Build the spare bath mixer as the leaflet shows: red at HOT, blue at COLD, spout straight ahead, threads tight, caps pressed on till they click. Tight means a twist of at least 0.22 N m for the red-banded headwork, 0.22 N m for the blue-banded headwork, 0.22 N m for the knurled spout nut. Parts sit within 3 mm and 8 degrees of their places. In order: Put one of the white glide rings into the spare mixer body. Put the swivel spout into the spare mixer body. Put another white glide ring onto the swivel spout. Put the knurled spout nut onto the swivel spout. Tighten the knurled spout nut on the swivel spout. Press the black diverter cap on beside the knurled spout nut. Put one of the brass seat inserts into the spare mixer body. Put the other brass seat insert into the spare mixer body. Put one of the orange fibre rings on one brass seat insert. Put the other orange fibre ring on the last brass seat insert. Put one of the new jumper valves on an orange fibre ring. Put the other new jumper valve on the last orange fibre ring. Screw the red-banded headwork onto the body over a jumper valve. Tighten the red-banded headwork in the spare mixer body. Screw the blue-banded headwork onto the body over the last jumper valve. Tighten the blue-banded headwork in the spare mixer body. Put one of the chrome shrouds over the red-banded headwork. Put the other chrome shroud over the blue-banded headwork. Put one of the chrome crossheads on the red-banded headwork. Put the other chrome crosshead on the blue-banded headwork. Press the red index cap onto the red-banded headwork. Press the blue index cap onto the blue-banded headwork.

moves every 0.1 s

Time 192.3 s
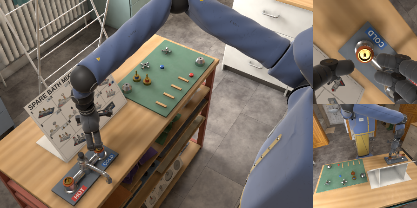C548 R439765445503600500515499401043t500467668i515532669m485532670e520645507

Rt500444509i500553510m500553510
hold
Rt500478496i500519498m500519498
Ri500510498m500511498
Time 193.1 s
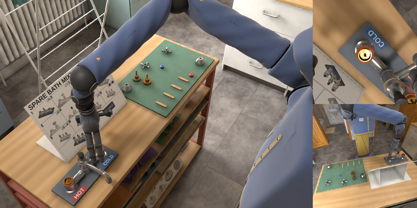C548 R439765445504600500515499401152t500409677i515589679m485589678e520645507

R510496520t500512500
R516495534500498500500t500510499i500490499m500490499
R520494546500496500500t500507499i500490499m500490499e525493534
R523493553500495501500t500506500i500490500m500489500e531491538
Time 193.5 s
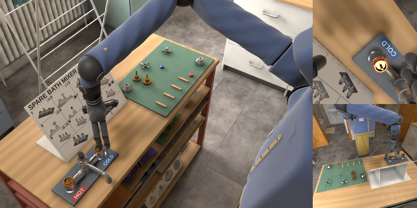C548 R445764458503600500517499402127t500424676i515574678m485574678e528643518

R524492555500495501500t500506500i500489500m500488500e533491538
R525493556500495500500t500506500i500488500m500488500e534494537
R524494556500495500500t500507500i500489500m500488500e534496535
R524494557500494500500t500508500i500489500m500488500e535496533
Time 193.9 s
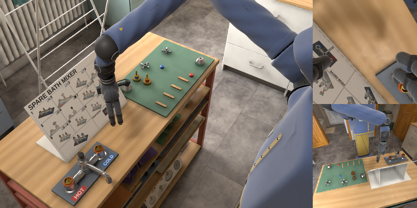C548 R455761482502600500525499403105t500432677i515560678m485559678e544639534

R524494556501494500500t500508500i500488500m500488500e535497531
R525495556501494500500t500509500i500488500m500488500e536497529
R525496556500495500500t500509500i500488500m500488500e536498527
R525496557500495500500t500509500i500488500m500488500e536499526
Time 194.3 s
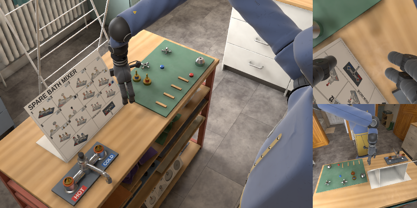C548 R466760507501600500533499406081t500442677i515546678m485545678e560637547

R524497557501495500500t500509500i500488500m500488500e535501524
R524499557501494500500t500511500i500488500m500488500e535502523
R525502556500494500500t500512500i500488500m500489500e534504521
R524503556500495500500t500512500i500494500m500495500e533506520
